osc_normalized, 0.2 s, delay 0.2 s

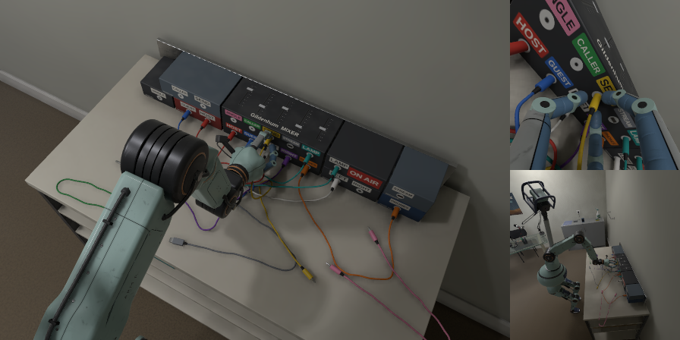R 666 19 84, 95 -1 -32, 15 -87 47, 24, tips 0 -20 147, 17 10 147, -17 11 147. Base. Camera 63 -262 1046, 46 24 -86, 48 -88 2

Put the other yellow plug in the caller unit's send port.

[-0.048, -0.006, 0.056, 0.000, 0.000, -0.007, 0.65, 0.000, 0.000, 0.000, 0.000, 0.000, 0.000, 0.000, 0.000, 0.000, 0.000, 0.000, 0.000]
